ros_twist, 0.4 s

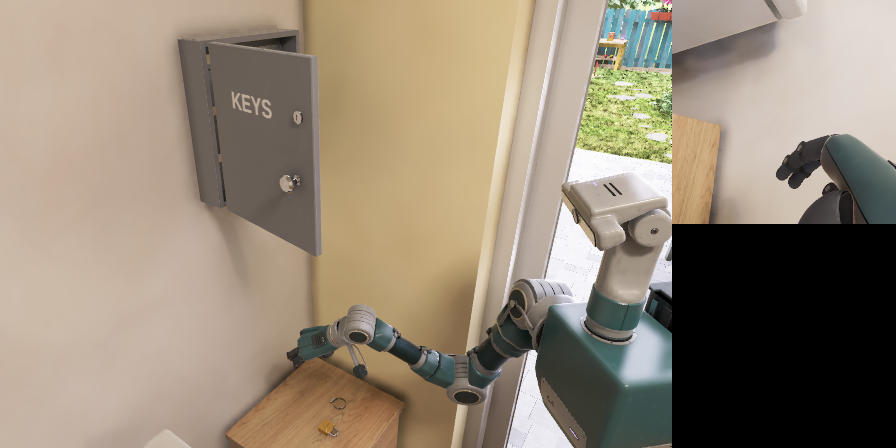R 502 -424 880, 3 -58 -81, 100 8 -2, 60, tips 15 9 124, 24 84 125, 7 85 125, -10 40 66, -21 39 60. Camera 584 543 1761, -14 -88 -45, -99 15 0

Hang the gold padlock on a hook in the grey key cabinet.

twist: {linear: {x: -0.064, y: -0.034, z: -0.226}, angular: {x: 0.30, y: 0.14, z: 0.63}}
gripper: {position: 0.061}
thumb: {thumb_x: 0.000, thumb_y: 0.000, thumb_z: 0.000}
index: {index_x: 0.000, index_y: 0.000, index_z: 0.000}
middle: {middle_x: 0.000, middle_y: 0.000, middle_z: 0.000}
ring: {ring_x: 0.000, ring_y: 0.000, ring_z: 0.000}
little: {little_x: 0.000, little_y: 0.000, little_z: 0.000}
